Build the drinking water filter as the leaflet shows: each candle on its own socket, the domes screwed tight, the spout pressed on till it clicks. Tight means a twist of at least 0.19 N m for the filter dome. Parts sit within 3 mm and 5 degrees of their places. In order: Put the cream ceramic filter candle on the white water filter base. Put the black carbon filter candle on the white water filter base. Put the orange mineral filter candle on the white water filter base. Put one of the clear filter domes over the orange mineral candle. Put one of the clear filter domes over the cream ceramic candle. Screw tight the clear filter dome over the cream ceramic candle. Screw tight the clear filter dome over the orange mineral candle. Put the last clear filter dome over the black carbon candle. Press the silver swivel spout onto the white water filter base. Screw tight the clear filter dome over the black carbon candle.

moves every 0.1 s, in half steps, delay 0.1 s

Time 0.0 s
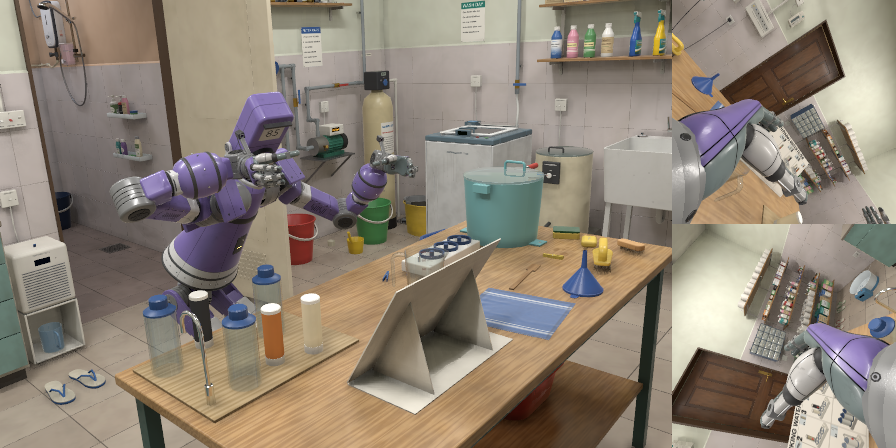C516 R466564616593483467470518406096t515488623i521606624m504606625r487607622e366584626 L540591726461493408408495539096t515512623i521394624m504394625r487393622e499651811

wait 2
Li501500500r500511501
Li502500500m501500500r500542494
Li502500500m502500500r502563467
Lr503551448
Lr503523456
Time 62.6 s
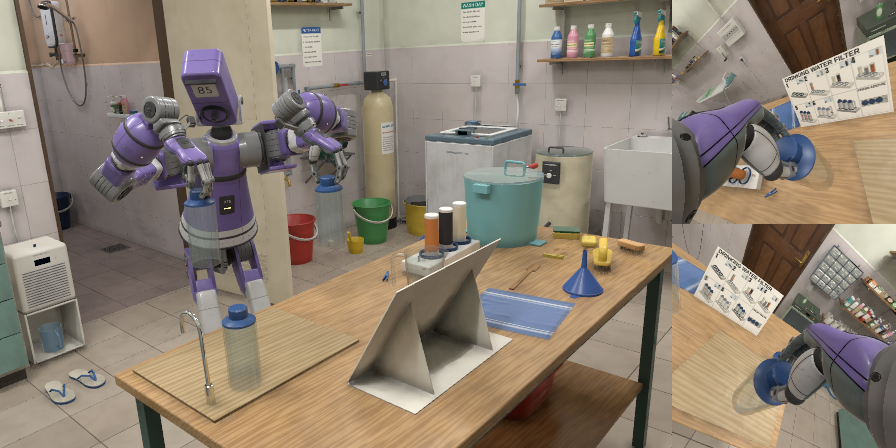C516 R412579612500600500571500430037t515521624i524572625m506573625r490542556e344578655 L490583654500600500404500528037t515479624i524427625m506428625r490458556e500557724

hold
hold
L498500499
hold
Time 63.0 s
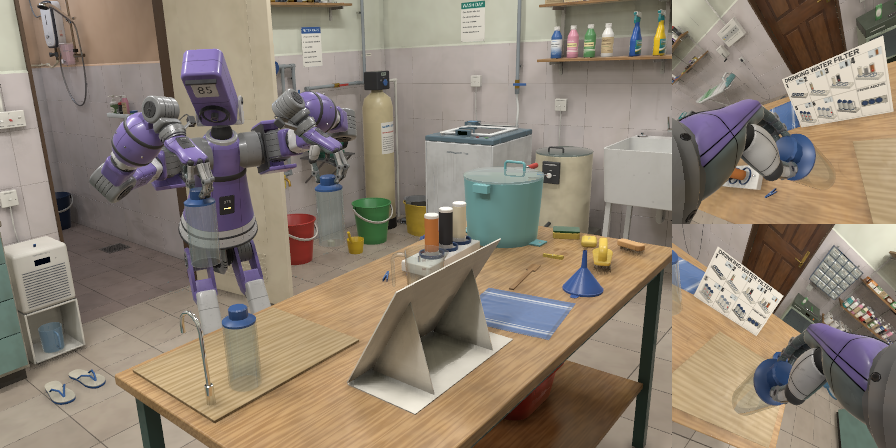C516 R412578612500600500571500430037t515521624i524572625m506573625r490542556e344577655 L490583654500600500404500528037t515479624i524427625m506428625r490458556e500557724

L498500499
hold
hold
hold
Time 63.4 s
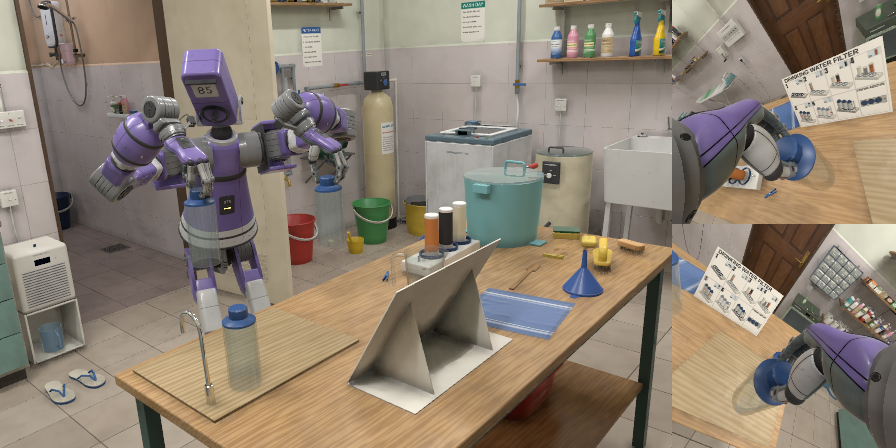C516 R412578612500600500571500430037t515521624i524572625m506573625r490542556e344577655 L490583653500600500404500528037t515479624i524427625m506428625r490458556e500557724

B501501502
B503504509
B506508520
B510513531
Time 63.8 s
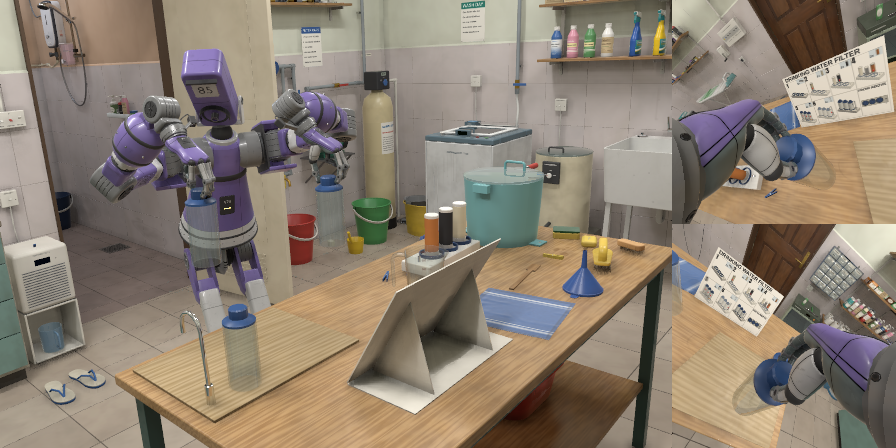C516 R413578612500600500572500431037t515521624i524572625m506573625r490542556e345577655 L491583654500600500404500527037t515479624i524427625m506428625r490458556e501557725

B513517542
B516521551
L502500501 B518524559
B521528567
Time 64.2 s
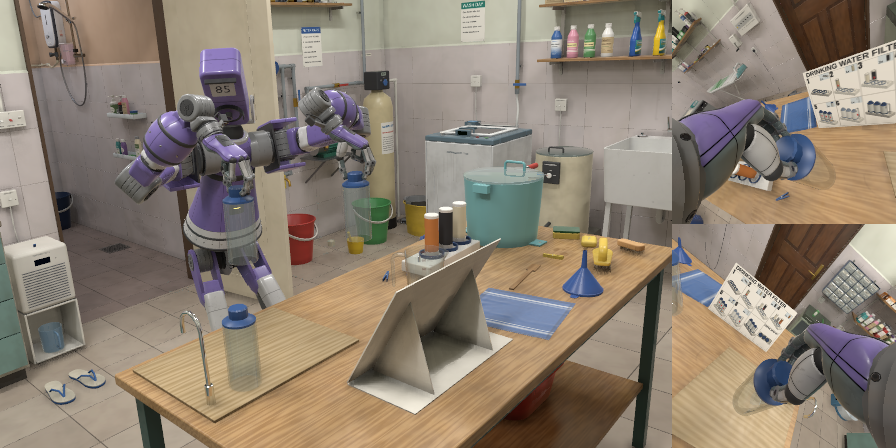C516 R440578614500600500580500440037t515521624i524572625m506573625r490542556e367578648 L512583664500600500401500516037t515479624i524427625m506428625r490458556e514557736

B522530572
B523532577
B524533579
B525535582
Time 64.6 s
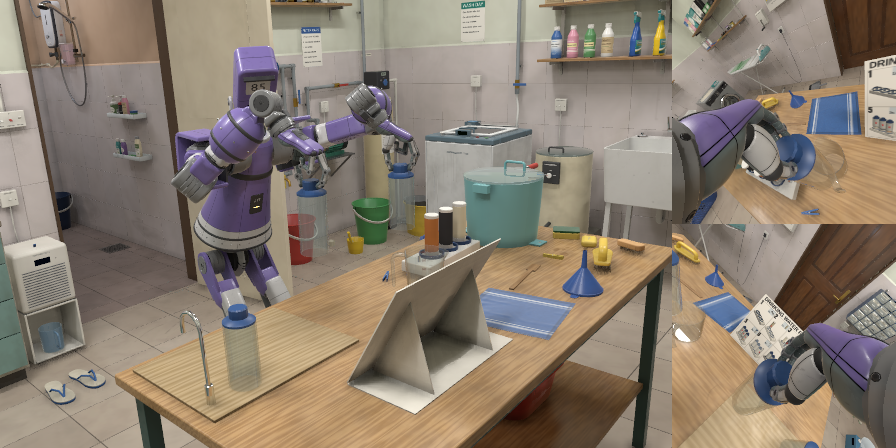C516 R486578624500600500590500457037t515521624i524572625m506573625r490542556e408577643 L546583689500600500400500495037t515479624i524427625m506428625r490458556e533557759

R501498503 Lt502483496r500499499 B524534580
B523533578
B522531575
B521529571
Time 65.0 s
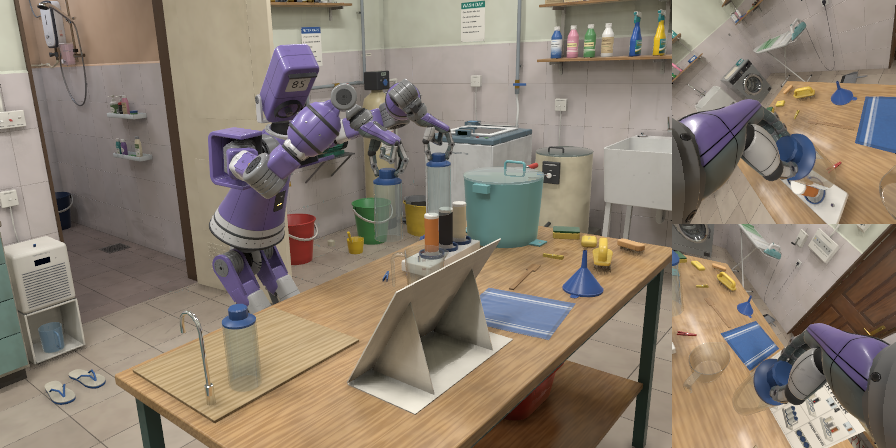C516 R535579648500600500598500480037t515521624i524572625m506573625r490542556e454577647 L578583725500600500404500472037t516479624i524427625m506428625r490457556e548557790

B519526562
B517523556
B515519547
B512515537
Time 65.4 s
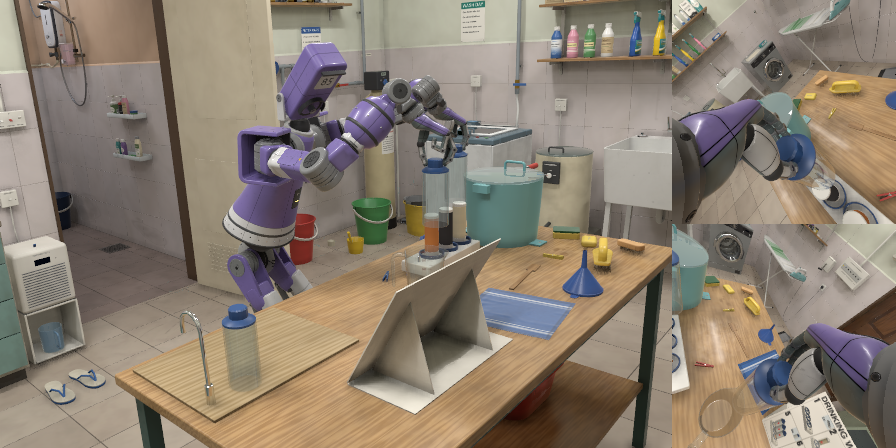C516 R568578675500600500600500499037t515521624i524572625m506573625r490542556e489577659 L596583758500600500411500454037t516479624i524427625m506428625r490457555e555557816

B508510525
B504505514
hold
hold
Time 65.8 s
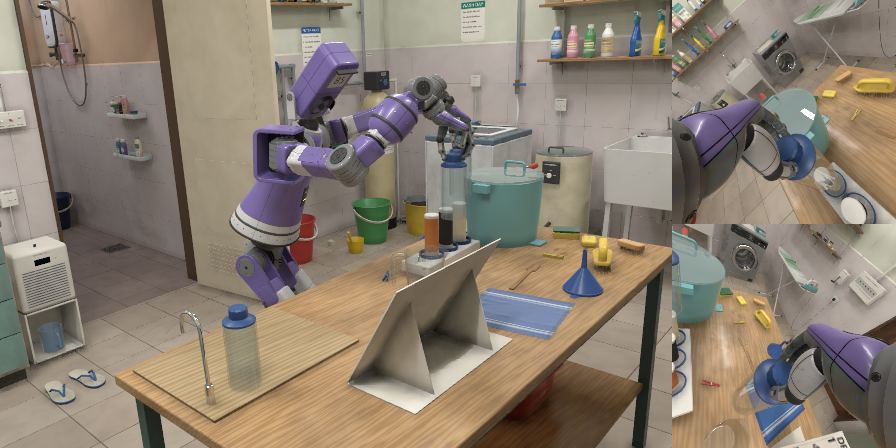C516 R581578688500600499600500507037t515521624i524572625m506573625r490542556e504577666 L602583774500600500415500447037t516479624i524427625m506428625r490457555e556557828

hold
hold
hold
hold
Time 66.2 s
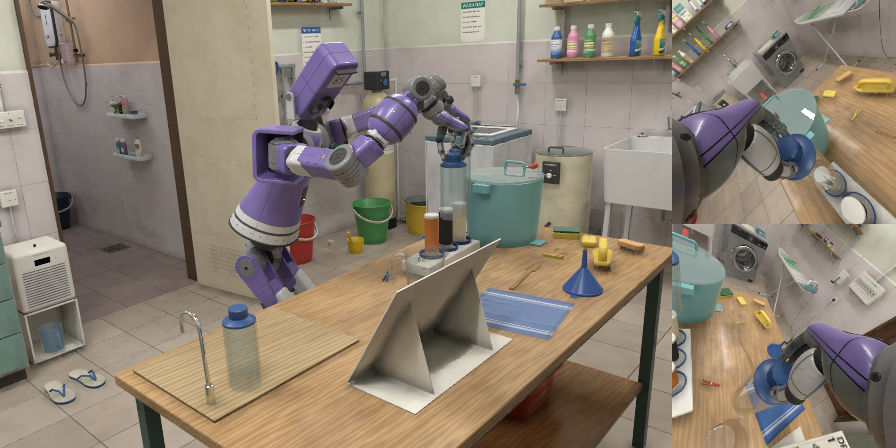C516 R581578687500600500600500507037t515521624i524572625m506573625r490542556e503578665 L601583773500600500415500447037t516479624i524427625m506428625r490457555e556557828

hold
hold
hold
L500504500500496500500
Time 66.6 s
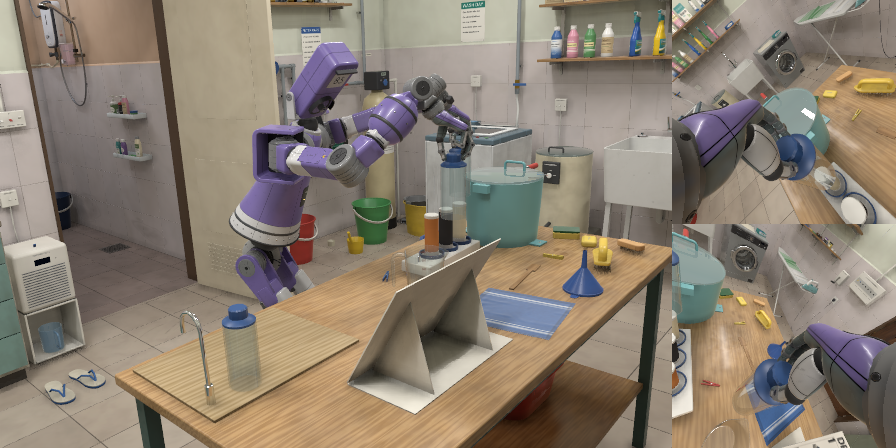C516 R581578688500600500600500507037t515521624i524572625m506573625r490542556e503578665 L601583773500600500415500447037t516479624i524427625m506428625r490457555e556557828

L499512502500494500500e499496502
L499526502500490500500e499496502
L499538504500486500500e499494502
L501558503500488500500e499498504
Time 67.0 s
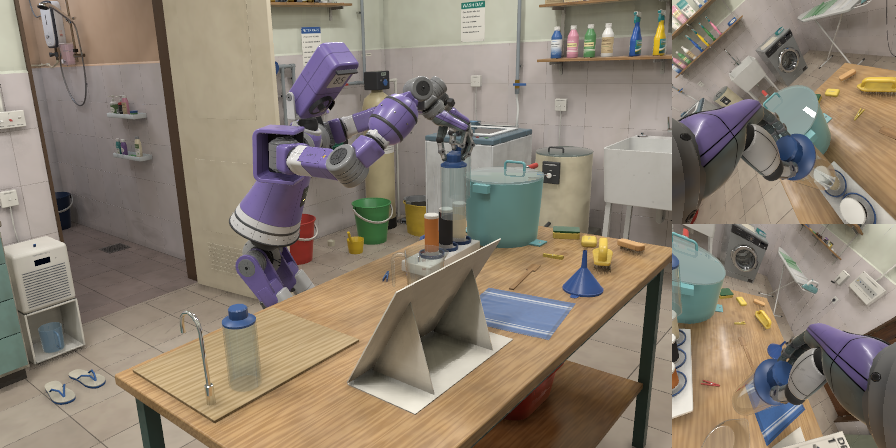C516 R581578688500600500600500507037t515521624i524572625m506573625r490542556e503578665 L602585773500600500417500444037t516479624i524427625m506428625r490457555e556557828

L501572503500492500500e499496504
L499586502e500502507
L499590502500498500500e504516505
L499590502e508532503
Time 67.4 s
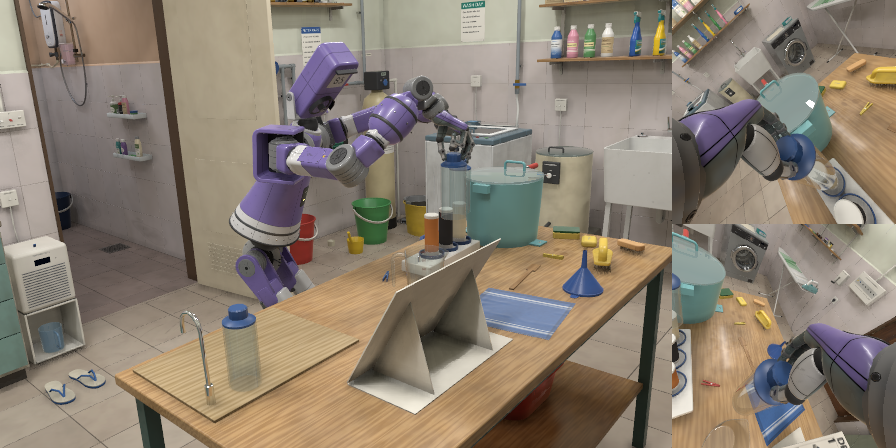C516 R581578688500600500600500507037t515521624i524572625m506573625r490542556e503577665 L602601774500600500422500438037t516479624i524427625m506428625r490457555e556556829

L500584500e509538501
L500566500e507534500
L500552500e504526501
L500534500
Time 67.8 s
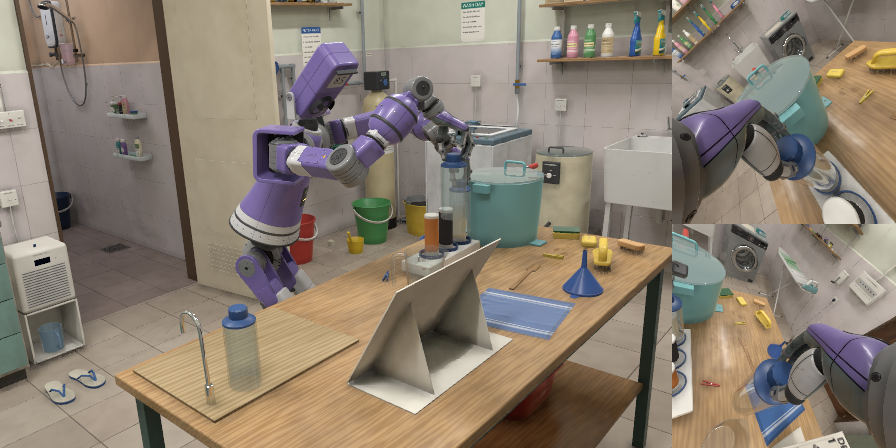C516 R581579688500600500600500507037t515521624i524572625m506573625r490542556e503578665 L602619774500600500422500438037t516479624i524427625m506428625r490457555e557564829

L499526502
L497516501
L500508500
hold
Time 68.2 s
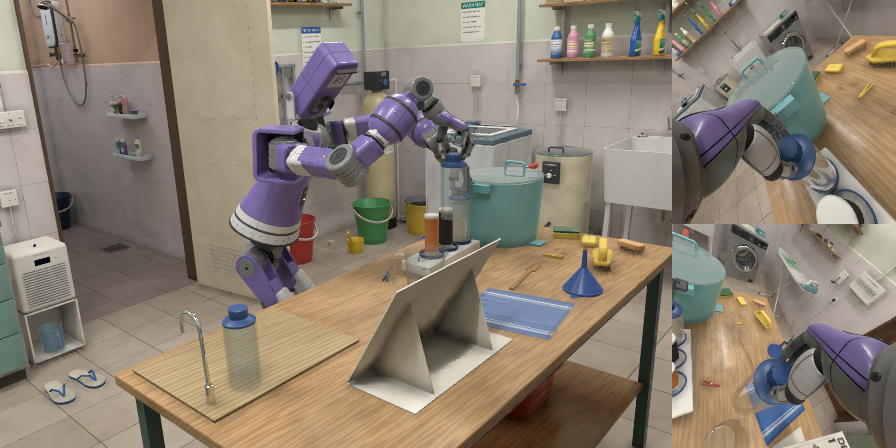C516 R581578688500600500600500507037t515521624i524572625m506573625r490542556e503577665 L601625774500600500422500437037t515479624i524427625m506428625r490457555e558567829

hold
hold
L503502499500522500500
L503502499500550500500
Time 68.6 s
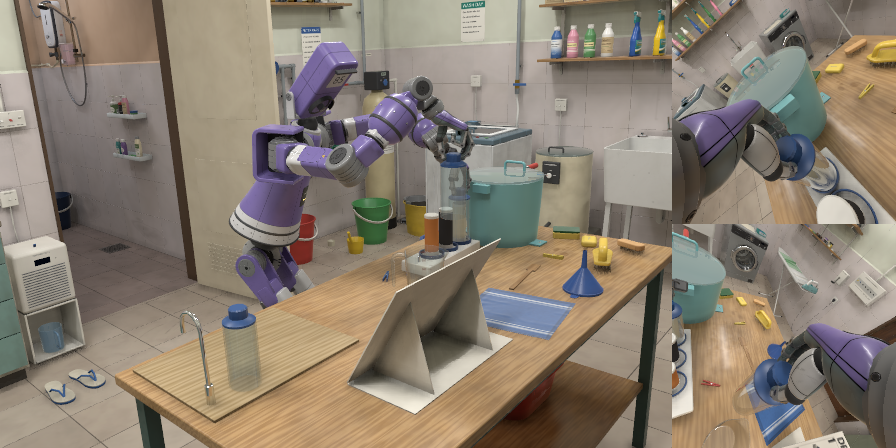C516 R581578688500600500600500507037t515521624i524572625m506573625r490542556e503577665 L601625774500600500422500437037t515479624i524427625m506428625r490457555e558567829

L503504499499578502500e485494567
L503504499499598502500
L500502500500610500500
L500502500500612500500e469512583
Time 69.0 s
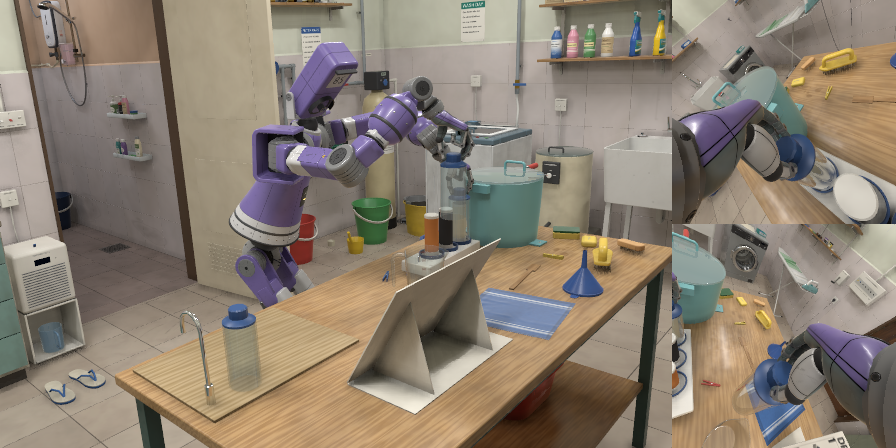C516 R580578688500600500600500507037t515521624i524572625m506573625r490542556e503578665 L602625775499600500401499483037t515480624i524427625m506429624r490457555e555566842

L500502500498604499500
L498502499497596501500e478506546
L498502499497592501500
L498502499500586500500
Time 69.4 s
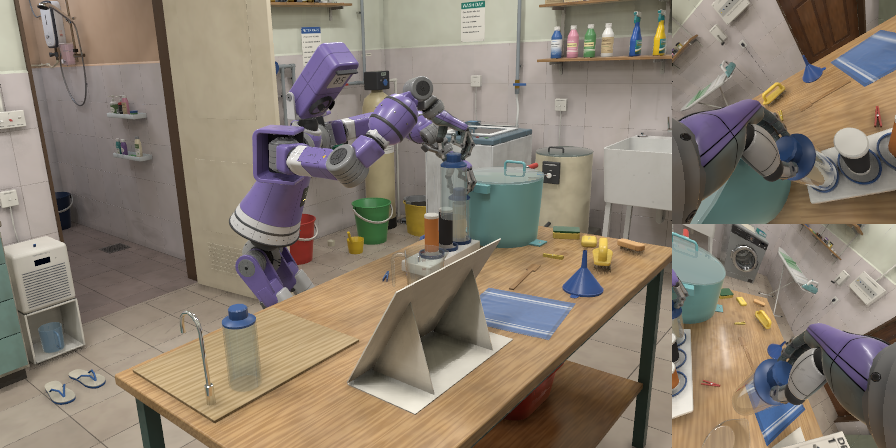C516 R581578688500600500600500507037t515521624i524572625m506573625r490542556e504578665 L602626775500600500413500549037t516479624i524427625m506428624r490457555e549568856

L498502499500586500500
L498502499500586500500e513544482
L500502500499588502500e519562465
L497502501499586502500
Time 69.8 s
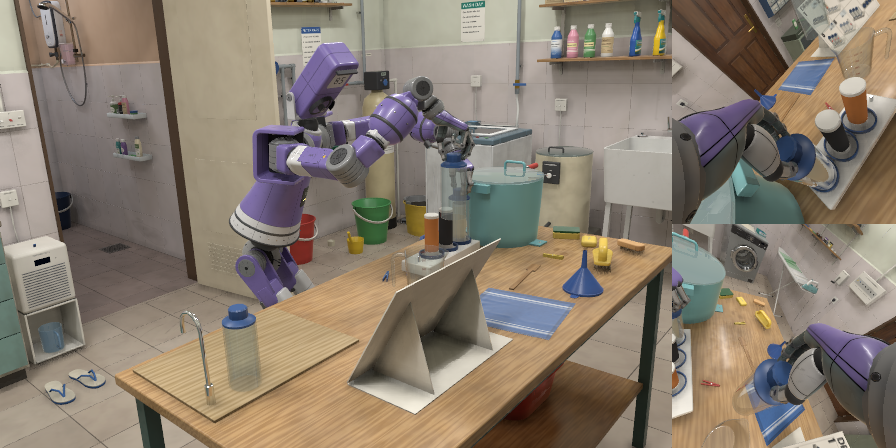C516 R581578688500600500600500507037t515521624i524572625m506573625r490542556e503578665 L602626775500600501458499591037t516479624i524427625m506428624r490457555e550574856

L497502501497572501500
L497502501500548500500t500492499i500505499m500504499
L497500501503522499500t501500500i501500500m500501500
Lt500501500i500499500m500499500
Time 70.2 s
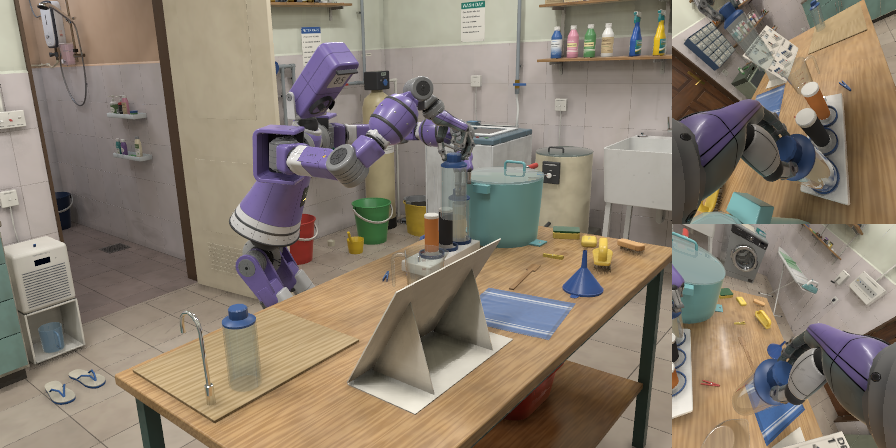C516 R581578688500600500600500507037t515521624i524572625m506573625r490542556e503578665 L602626774500600499515501599037t516479624i524427625m506428625r490457555e554581846

L499498502t501501500i500498500m500498500
L499496502500488500500t501502500i499497500m500498500
L499498502500468500500t501503500i500497500m500498500
L501498503501442498500t500508500i500493500m500493500r500502504
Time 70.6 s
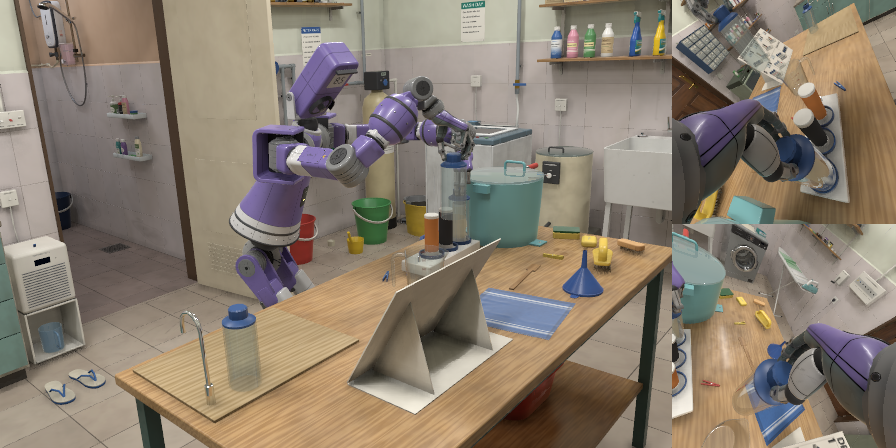C516 R581578688500600500600500507037t515521624i524572625m506573625r490542556e503578665 L602625774500600500515500599042t516482624i524425625m506426625r490457555e554581846

L502500501501420498500t499506500m500493500r500501505
L500498500498410499500r500501506e477472547
L498500499497408501500r500501506
L498498499498412499500r500501505
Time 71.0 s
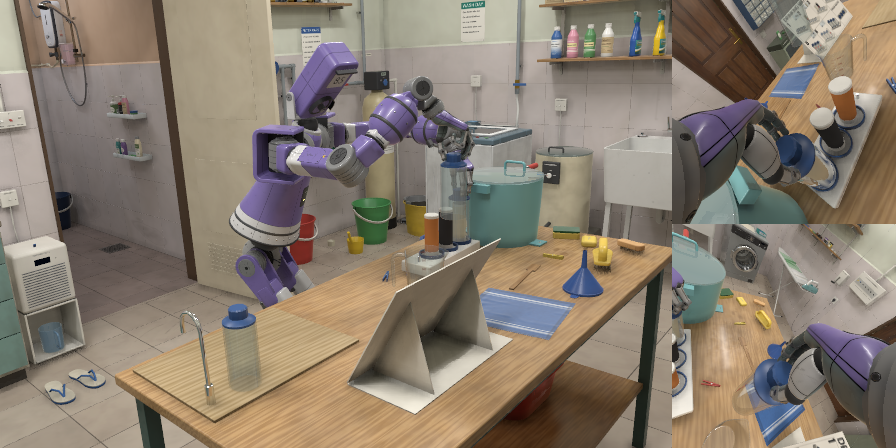C516 R581578688500600500600500507037t515521624i524572625m506573625r490542556e503578665 L602625775500600501463499593055t515488624i524418625m506419625r490458560e550578856

L498500499500408500500
L500500500500404500500r500500502
L501500498500400500500
L501500498500396500500
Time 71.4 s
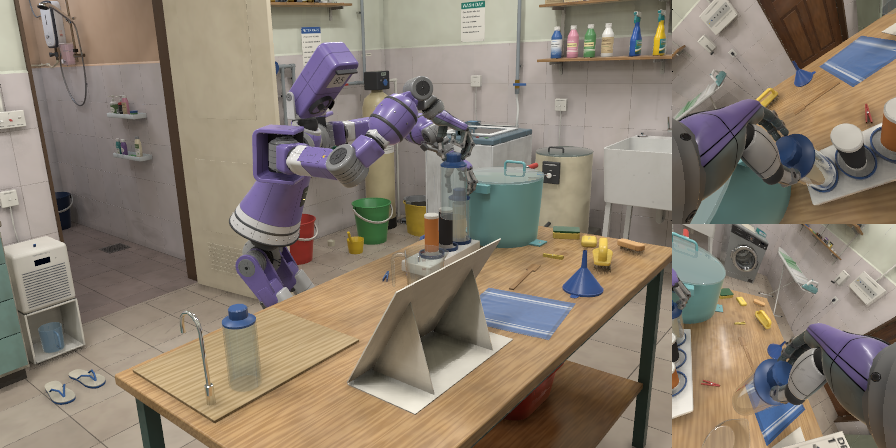C516 R581578688500600500600500507037t515521624i524572625m506573625r490542556e503578665 L602625775500600500414499550056t515489624i524418625m506418625r490459565e550574856

L501500498500394500500
L502500501501392498500e530496414
L500500500503392499500
L498500499502394501500t500498500i500501500m500501500e522498401
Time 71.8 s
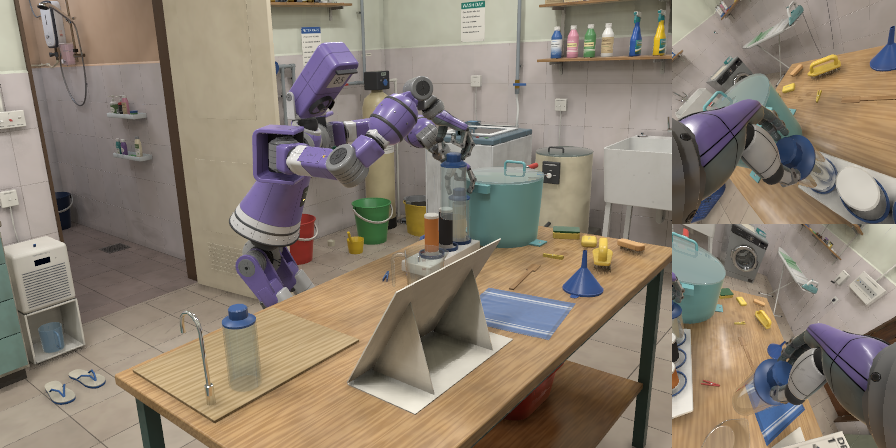C516 R581578688500600500600500507037t515521624i524572625m506573625r490542556e503578665 L602625775500600499403500476056t515489624i524418625m506418625r490459566e556573842

L497502501502410501500t500497500e513484414
L497500501503430502500t500499500m500500501e505474433
L497500501502456501500t500495500i500505500m500504500e501474457
L500504500m500505500
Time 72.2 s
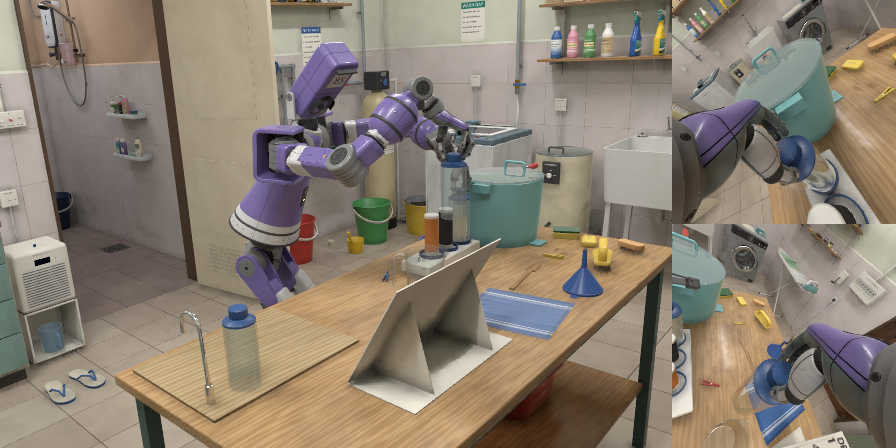C516 R581578688500600500600500507037t515521624i524572625m506573625r490542556e503577665 L602625775500600500437500422053t515487624i524418625m506419625r490459566e559570825

Li500505500m500505500e498484492
L500504500t500496500i500505500m500505500
L498502499500500500500t500501500i500505500m500505500
Li500505500m500505500
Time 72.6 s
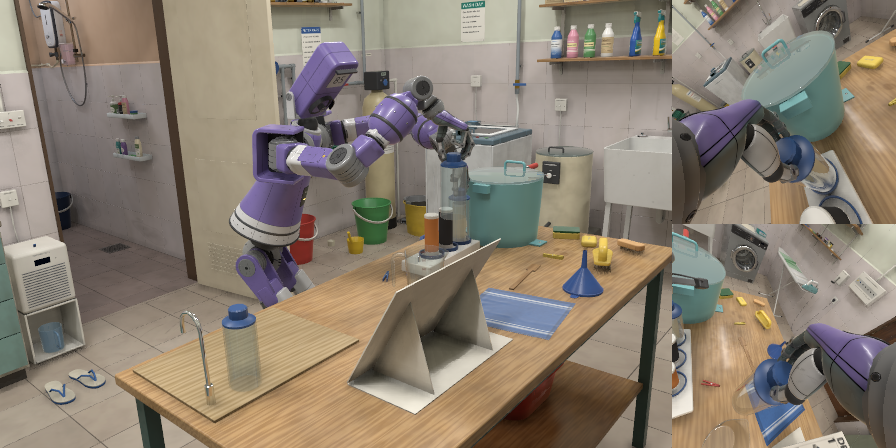C516 R581578688500600500600500507037t515521624i524572625m506573625r490542556e503577665 L602626775500600500443500418045t515483624i524424625m506424625r490459566e558567822

Li500505500m501500500
L500500500i500502500
Lt500494499m500503499
L500500500500516500500t500491499i499503499m500504499r500500497
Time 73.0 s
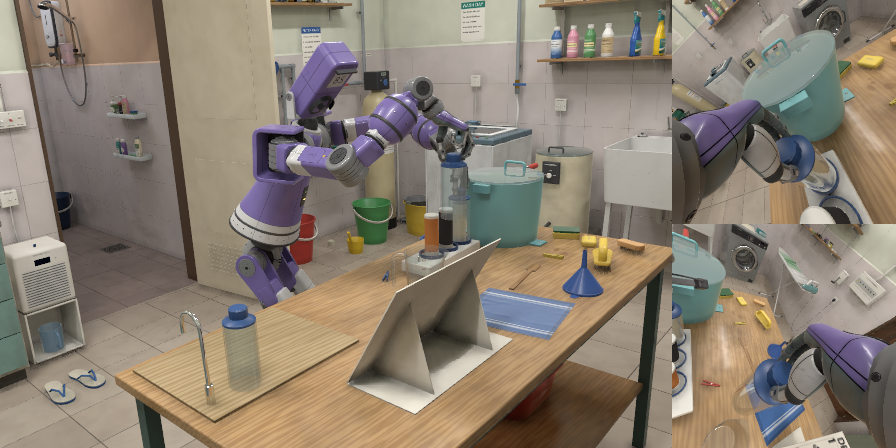C516 R581578688500600500600500507037t515521624i524572625m506573625r490542556e503577665 L602626775500600500443500418041t515484624i524429625m507427625r490459566e558568822

L500500500500538500500t500489499i499505499m499505499e497488529
L500500500500564500500t500490499i499506499m500505499r500500497
L500500500500588500500t500489499i499507499m500506499r500500497
L499500502499602502500t500487498i499508499m500507499e481492591
